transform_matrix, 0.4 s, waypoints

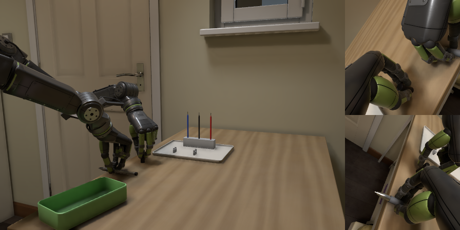R 525 112 14, -1 0 -100, 24 97 0, 6, tips 14 34 124, 22 55 125, 4 55 124, -11 43 56, -22 42 51. L 576 211 32, 4 -1 -100, -78 63 -4, 6, tips 15 -33 124, 23 -51 125, 6 -57 126, -10 -43 57, -21 -42 52. Base. Camera 929 -666 317, -27 95 -17, 96 27 -2
right matrix: -0.970 0.243 -0.011 0.525 0.243 0.970 0.002 0.112 0.012 -0.001 -1.000 0.014; gripper: 0.006; thumb: 0.014 0.034 0.124; index: 0.022 0.055 0.125; middle: 0.004 0.055 0.124; ring: -0.011 0.043 0.056; little: -0.022 0.042 0.051
left matrix: -0.626 -0.779 0.040 0.576 -0.780 0.626 -0.012 0.211 -0.016 -0.039 -0.999 0.032; gripper: 0.006; thumb: 0.015 -0.033 0.124; index: 0.023 -0.051 0.125; middle: 0.006 -0.057 0.126; ring: -0.010 -0.043 0.057; little: -0.021 -0.042 0.052
base: 0.000 0.000 0.000

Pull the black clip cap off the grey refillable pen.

right matrix: -0.970 0.242 -0.012 0.525 0.242 0.970 0.001 0.111 0.011 -0.002 -1.000 0.003; gripper: 0.000; thumb: 0.019 0.066 0.110; index: 0.021 0.039 0.119; middle: 0.005 0.043 0.118
left matrix: -0.626 -0.779 0.039 0.577 -0.780 0.626 -0.013 0.211 -0.015 -0.039 -0.999 0.032; gripper: 0.024; thumb: 0.015 -0.026 0.124; index: 0.023 -0.065 0.125; middle: 0.006 -0.066 0.126; ring: -0.010 -0.041 0.060; little: -0.020 -0.040 0.055
